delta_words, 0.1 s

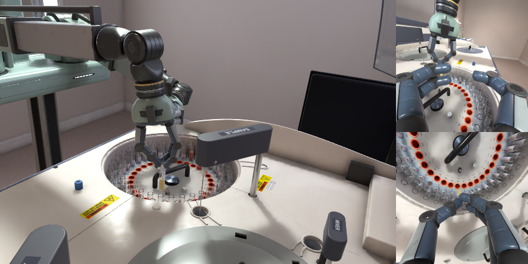R -56 336 606, 17 98 -7, 98 -17 2, 0, tips 0 -8 145, 12 3 144, -12 14 147. L -95 299 763, -26 0 -97, -97 0 26, 34, tips 0 26 130, 12 -25 131, -12 -25 131. Camera 388, 3 40 92, 100 -8 0

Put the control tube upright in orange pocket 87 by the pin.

R down 31 tipaway 0t500507497i500500499m500491497 L right 0 tipaway 0 open 1t500501500i500499500m500500500
